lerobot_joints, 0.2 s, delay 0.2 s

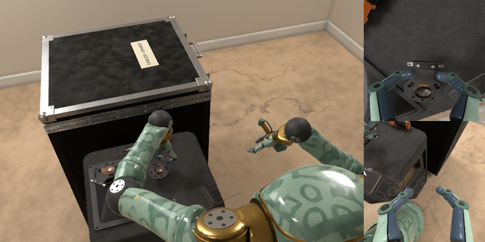R joints 36 33 -31 132 40 -92 110, 398 -71 853, 52 36 -77, 57 -82 0, 33, tips 0 -23 97, 0 22 97. L joints 71 40 -66 82 -111 93 -91, 476 193 784, 1 1 -100, -62 -79 -1, 28, tips 0 20 84, 0 -18 85. Torso joints 279. Camera -203 299 1617, 70 -17 -70, -27 -96 -3
{"right_j1.pos": 35.7, "right_j2.pos": 32.7, "right_j3.pos": -31.1, "right_j4.pos": 132.5, "right_j5.pos": 39.9, "right_j6.pos": -91.5, "right_j7.pos": 109.8, "right_grip.pos": 40, "right_thumb_x.pos": 0.0, "right_thumb_y.pos": -22.6, "right_thumb_z.pos": 96.8, "right_index_x.pos": 0.0, "right_index_y.pos": 21.6, "right_index_z.pos": 97.2, "left_j1.pos": 71.3, "left_j2.pos": 40.2, "left_j3.pos": -66.3, "left_j4.pos": 82.3, "left_j5.pos": -111.1, "left_j6.pos": 92.9, "left_j7.pos": -90.9, "left_grip.pos": 33, "left_thumb_x.pos": 0.0, "left_thumb_y.pos": 20.5, "left_thumb_z.pos": 84.3, "left_index_x.pos": 0.0, "left_index_y.pos": -18.2, "left_index_z.pos": 84.7, "t1.pos": 278.6}

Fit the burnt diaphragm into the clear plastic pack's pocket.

{"right_j1.pos": 35.7, "right_j2.pos": 32.7, "right_j3.pos": -31.1, "right_j4.pos": 132.4, "right_j5.pos": 39.9, "right_j6.pos": -91.5, "right_j7.pos": 109.8, "right_grip.pos": 40, "right_thumb_x.pos": 0.0, "right_thumb_y.pos": -22.5, "right_thumb_z.pos": 96.7, "right_index_x.pos": 0.0, "right_index_y.pos": 21.5, "right_index_z.pos": 97.7, "left_j1.pos": 70.8, "left_j2.pos": 41.5, "left_j3.pos": -69.3, "left_j4.pos": 94.6, "left_j5.pos": -109.8, "left_j6.pos": 93.4, "left_j7.pos": -106.1, "left_grip.pos": 16, "left_thumb_x.pos": 0.0, "left_thumb_y.pos": 14.0, "left_thumb_z.pos": 81.6, "left_index_x.pos": 0.0, "left_index_y.pos": -8.3, "left_index_z.pos": 80.7, "t1.pos": 278.6}
